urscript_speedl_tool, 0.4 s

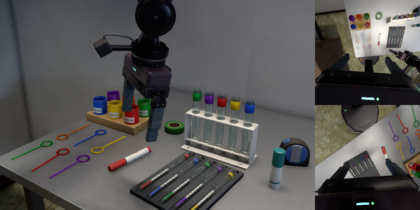R -37 265 584, -16 99 6, -45 -13 88, 110. L -161 -17 816, 0 100 0, 70 0 -71, 110. Camera 449, 0 37 93, 100 0 0

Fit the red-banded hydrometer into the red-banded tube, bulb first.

speedl(in_tool([-0.033, 0.026, -0.015, 0.28, -0.15, -0.75]), a=5) # right
rq_move(0) # right
speedl(in_tool([0.000, 0.000, 0.000, 0.00, 0.00, 0.00]), a=5) # left
rq_move(0) # left
